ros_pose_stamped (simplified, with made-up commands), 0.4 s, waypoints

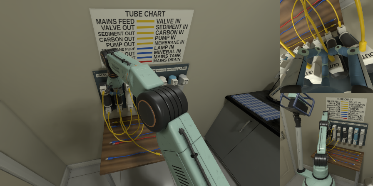R 604 261 1153, 19 0 -98, 78 60 15, 1, tips 0 -4 131, 11 6 132, -8 0 131. Base. Head -8 36. Camera 52 197 1547, 80 -11 -58, -14 -99 0
pose: {position: {x: 0.6036, y: 0.2614, z: 1.1525}, orientation: {x: 0.443, y: 0.891, z: 0.042, w: 0.086}}
gripper: {position: 0.0009}
thumb: {thumb_x: 0.0000, thumb_y: -0.0044, thumb_z: 0.1313}
index: {index_x: 0.0113, index_y: 0.0064, index_z: 0.1320}
middle: {middle_x: -0.0079, middle_y: 0.0002, middle_z: 0.1309}
base: {forward: 0.0000, left: 0.0000, turn_left: 0.000}
head: {pan: -0.142, tilt: 0.628}

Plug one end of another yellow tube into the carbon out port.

pose: {position: {x: 0.5996, y: 0.2600, z: 1.1515}, orientation: {x: 0.445, y: 0.890, z: 0.044, w: 0.088}}
gripper: {position: 0.0316}
thumb: {thumb_x: 0.0000, thumb_y: 0.0242, thumb_z: 0.1033}
index: {index_x: -0.0206, index_y: -0.0121, index_z: 0.0906}
middle: {middle_x: 0.0210, middle_y: -0.0117, middle_z: 0.0922}
base: {forward: 0.0001, left: 0.0000, turn_left: 0.000}
head: {pan: -0.140, tilt: 0.629}
